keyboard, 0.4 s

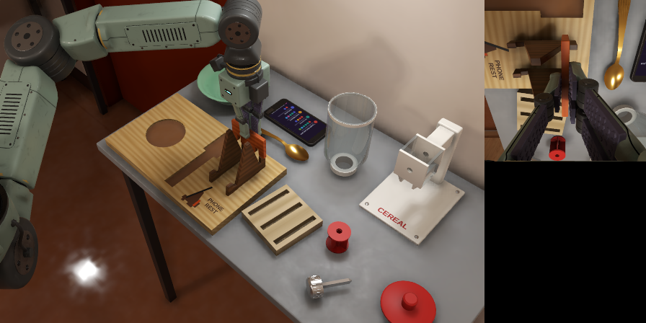R -24 724 738, 1 100 -1, 71 0 70, 7. Base. Camera 853, -4 74 67, 100 5 0

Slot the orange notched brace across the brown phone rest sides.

> f7 x7
